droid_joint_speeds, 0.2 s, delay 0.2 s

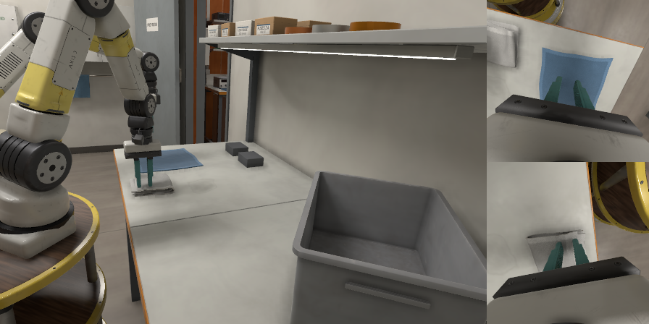R joints -1 14 -5 136 -16 30 -35, 423 -193 38, 0 0 -100, -71 71 0, 24. L joints -14 42 12 71 -17 72 -17, 669 -36 154, 0 0 -100, 72 70 0, 30. Camera -386 -834 473, 89 32 -33, 36 -93 6

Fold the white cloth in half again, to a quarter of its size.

[-0.02, -0.04, 0.01, 0.02, 0.00, 0.03, 0.03, 0.78, 0.00, 0.00, 0.00, 0.00, 0.00, 0.00, 0.00, 0.73]
